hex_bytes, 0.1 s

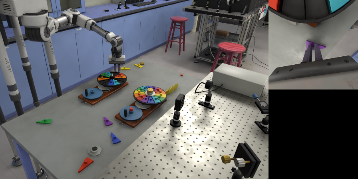R -106 671 1337, 0 100 0, -100 0 -5, 10. Base. Camera 693, 1 52 85, 100 -2 0

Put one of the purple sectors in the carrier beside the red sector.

8127FF7808008017C8EE7800800800
